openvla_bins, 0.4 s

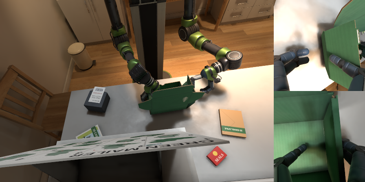R 96 70 890, 9 80 60, -99 12 -1, 62, tips 0 -40 139, 12 39 140, -12 39 140. L 345 -2 828, -39 79 47, -92 -30 -26, 47, tips 0 33 129, 12 -32 130, -12 -31 130. Base. Camera 806, -12 -54 -83

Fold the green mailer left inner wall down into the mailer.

128 128 128 128 128 128 134 128 129 128 128 128 128 128 128 128 90 136 122 113 131 128 95 128 128 128 128 128 128 128 128 128 128 128 128
